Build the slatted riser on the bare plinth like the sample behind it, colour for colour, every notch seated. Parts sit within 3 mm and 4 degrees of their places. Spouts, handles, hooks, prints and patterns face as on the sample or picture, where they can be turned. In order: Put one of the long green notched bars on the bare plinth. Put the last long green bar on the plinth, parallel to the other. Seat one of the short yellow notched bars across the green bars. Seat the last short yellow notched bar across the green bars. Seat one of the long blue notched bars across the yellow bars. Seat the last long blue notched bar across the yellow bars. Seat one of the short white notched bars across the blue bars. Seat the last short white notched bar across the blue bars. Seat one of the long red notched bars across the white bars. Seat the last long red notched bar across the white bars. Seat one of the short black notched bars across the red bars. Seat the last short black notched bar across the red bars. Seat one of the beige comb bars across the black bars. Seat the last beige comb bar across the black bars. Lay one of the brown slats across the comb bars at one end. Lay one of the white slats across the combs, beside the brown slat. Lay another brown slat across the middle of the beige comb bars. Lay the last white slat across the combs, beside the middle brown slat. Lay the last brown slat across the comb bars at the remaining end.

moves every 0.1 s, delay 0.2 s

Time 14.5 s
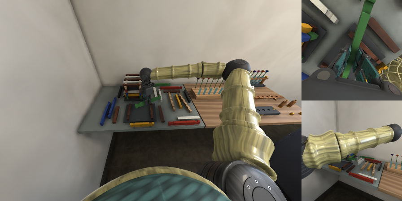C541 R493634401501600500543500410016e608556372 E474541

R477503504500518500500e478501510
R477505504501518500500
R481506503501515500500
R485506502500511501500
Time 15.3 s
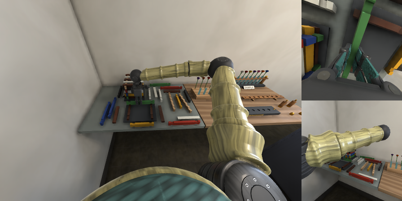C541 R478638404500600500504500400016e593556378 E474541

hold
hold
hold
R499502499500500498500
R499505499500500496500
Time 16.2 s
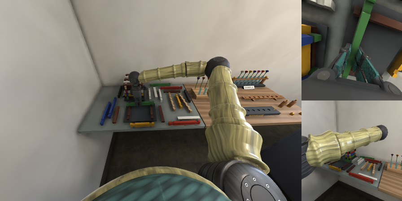C541 R478642404504600500504500400016e590556379 E474541

hold
hold
R500501500
hold
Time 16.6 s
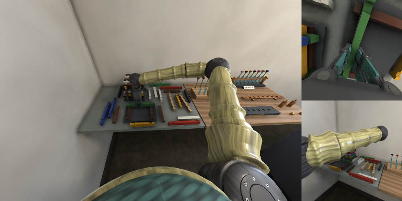C541 R478644404503600500504500400016e590557380 E474541

R500501500500500499512
hold
hold
hold
R499497499
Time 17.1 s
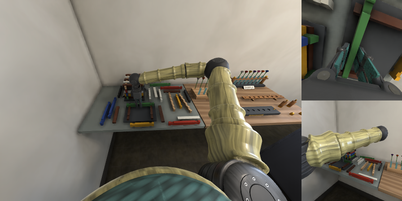C541 R478644404503600500504500400028e590557380 E474541

R499485499
R500471500
R501458502501500500500e507484495
R503449505502500500500e507482494
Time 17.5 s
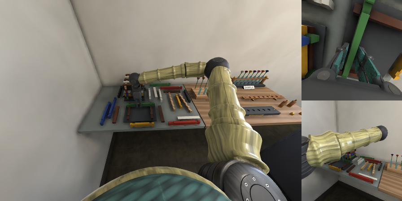C541 R478640404503600500504500400028e591555379 E474541

R506448511503500500500e508481493
R510450518503500500505e510483492
R515456526503500500500
R519464534503499500500
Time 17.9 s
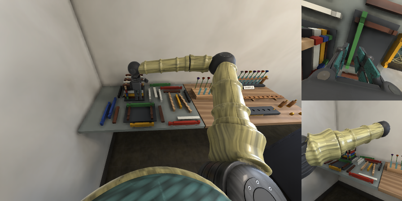C541 R480619408503600503504503400028e595547376 E474541

R523475541503499501500
R526486544503500501500
R527496546503500500500
R527502548504499500500
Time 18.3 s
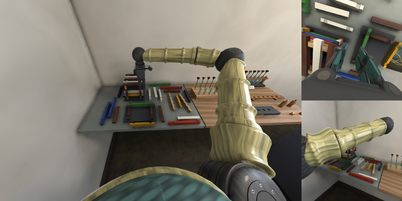C541 R489605423502600507505507400033e600544373 E474541

R526508547504499500500
R526513546504500500500e505512501
R526518545504500500500e504515502
R526521545504500500500
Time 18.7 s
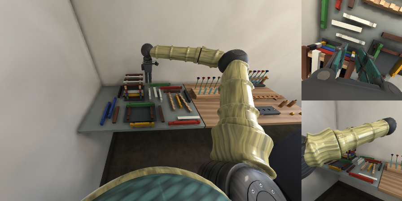C541 R500607443501599512506511401033e602548373 E474541

R525523544504499501500
R524524542504499501500
R524527541504500500500
R523529541504500500500
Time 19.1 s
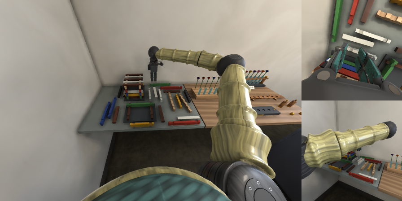C541 R512616462500599516507516401033e602553374 E474541

R522532539504499501500
R520533536504499501500
R516531529504500500500
R511527522503500500500
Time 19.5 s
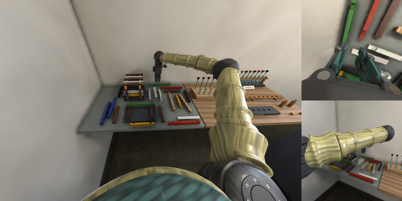C541 R522628480499598520507520402033e599560376 E474541

R506520512
R503513505
R500506501
hold
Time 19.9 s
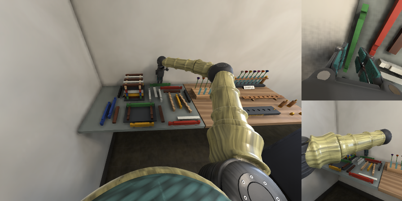C541 R527639488498597523507523403033e597564378 E474541

hold
hold
R498508500
R496516502
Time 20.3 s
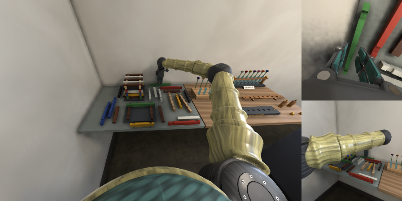C541 R527640488498597523507523403033e597564378 E474541

R496517502
R498513500501500500476
R500507499
R500502499
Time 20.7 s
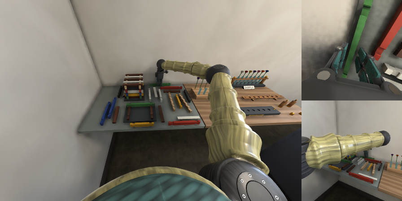C541 R526646489498597523507523403033e595567379 E474541

hold
hold
hold
hold
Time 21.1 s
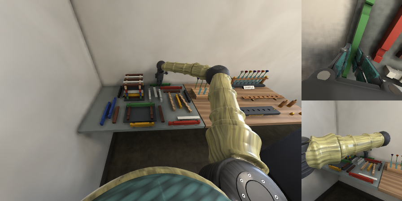C541 R526647489498597524507524403016e595567379 E474541

R499486499e503500499
R499472499e503492498
R499457497499500500500e503484497
R497449493498500500500
R494446487498500500500
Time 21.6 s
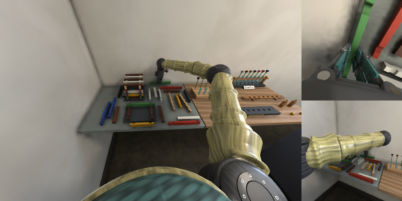C541 R526637488498597524507524403016e597564378 E474541

R493450481498500499500
R490454474497500499500
R487459467497501499500
R484465461497501500500
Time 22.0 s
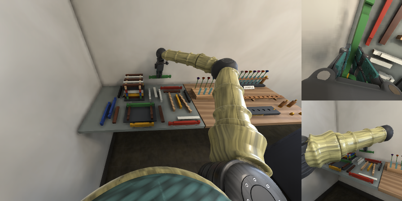C541 R523616481498598521507521403016e600555375 E474541

R482471457497500500500
R481477453497500500500
R480483451497500500500
R479489450496501500500e508496495
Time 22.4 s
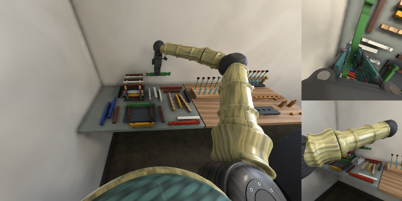C541 R515603463499598518507518402016e605548371 E474541

R479493449496501500500
R479498449496500500500
R480500449
R479503449497500500500
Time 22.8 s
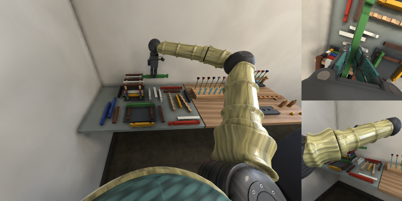C541 R507600442499599514506514401016e609546369 E474541

R478506449496501500500
R479510450
R479512450497500500500e497502502
R479514450497500500500e494504504
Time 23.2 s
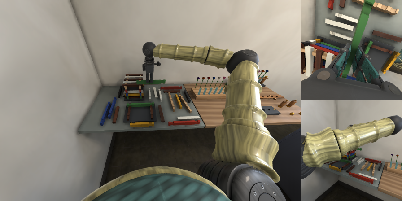C541 R498602421499599511505511401016e610545368 E474541

R479517450496500500500
R480521451496500500500
R481523453497500500500
R482526455497501500500
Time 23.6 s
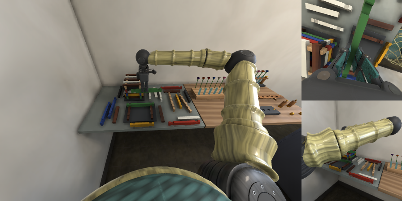C541 R489609400500600507505507400016e607545370 E474541

R482530457497501500500
R483534461497500500500
R485538465497500500500e486513510
R490536475497500500500e488516509
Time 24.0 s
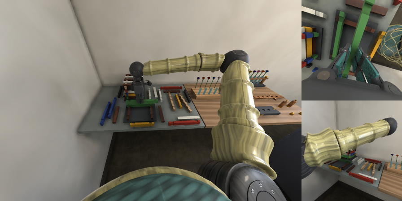C541 R482622382500600503505503400016e601547373 E474541

R494532484
R497522492499500501500
R498513497
R499506499
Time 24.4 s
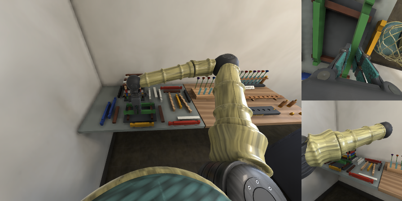C541 R479635374500600501504501400016e597552376 E474541

R500502499
hold
hold
hold
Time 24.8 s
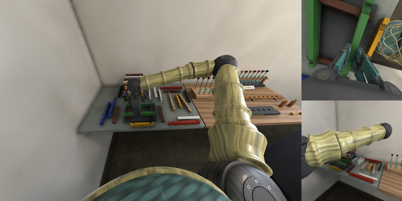C541 R479637374500600500504500400016e597553376 E474541

hold
hold
R500500501
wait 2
R500499499
hold
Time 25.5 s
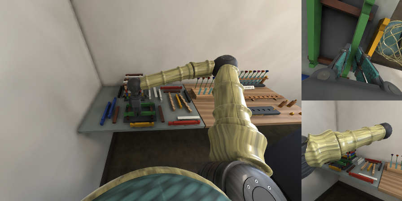C541 R479637374500600500504500400016e597553376 E474541

R500502499
R501506499
R501509499
R500509499
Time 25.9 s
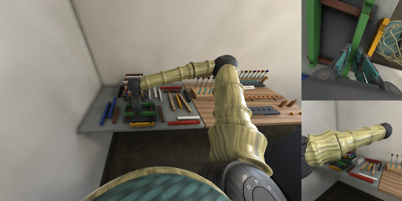C541 R479637374500600500504500400016e597554377 E474541

R500509499
R499509500
R500506500
R500503500
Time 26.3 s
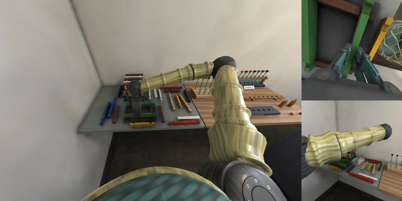C541 R479641374500600500504500400016e596555377 E474541

hold
hold
R500502500500500500512
hold
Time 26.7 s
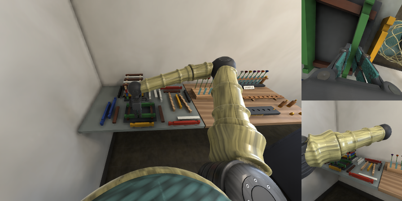C541 R479642374500600500504500400016e596555377 E474541

hold
hold
R500493497
R502482494
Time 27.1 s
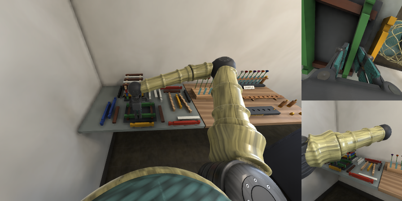C541 R479643374500600500504500400028e596555377 E474541

R507476484
R513479470e515495493
R516492465
R514508471
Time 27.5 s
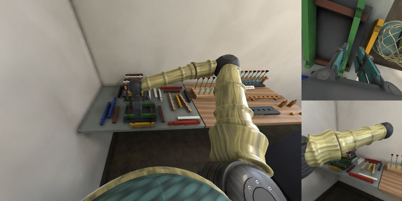C541 R482635367500600501504501400028e600552375 E474541

R508515481
R504514490
R501508497
R500503499
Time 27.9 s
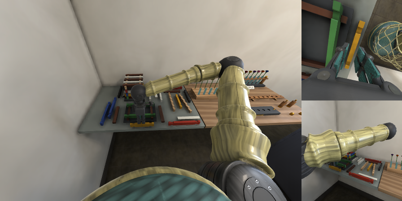C541 R487639358500600501504501400028e603554374 E474541

hold
hold
hold
R501511499
R503521499500501500500
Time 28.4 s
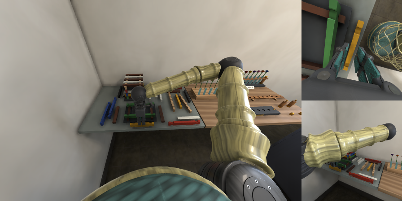C541 R487640358500600500504500400028e603555374 E474541

R502523499
R501517500500500500481
R500510500
hold
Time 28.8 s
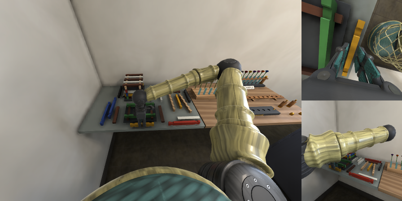C541 R487648357500600500504500400028e602558375 E474541

hold
hold
hold
R499486500
R498472500500499500500e505492497
